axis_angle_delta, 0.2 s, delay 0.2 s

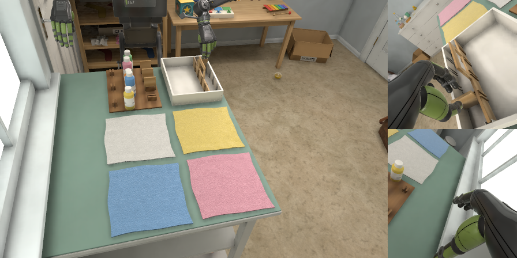R 500 -297 1062, 0 0 -100, 100 0 0, 96, tips 15 -12 123, 21 106 124, 4 106 125, -13 107 122, -28 104 102. L 407 288 904, 8 2 -100, -99 -13 -8, 23, tips 15 -28 124, 23 -66 125, 6 -66 125, -10 -41 66, -21 -40 59. Base. Camera 1691 -54 1682, -69 18 -70, 18 98 7

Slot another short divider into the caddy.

right position: 0.0 0.0 0.0; rotation: 1.00 0.07 0.00 0.1; thumb: 0.0 0.0 0.0
left position: 0.0 0.1 5.2; rotation: 0.88 0.42 0.21 0.1; gripper: 2.6; thumb: 0.0 0.2 0.0; index: 0.0 -0.2 0.0; middle: 0.0 0.0 0.0; ring: 0.0 0.0 0.0; little: 0.1 0.0 0.0
base: 0.0 0.0 0.0
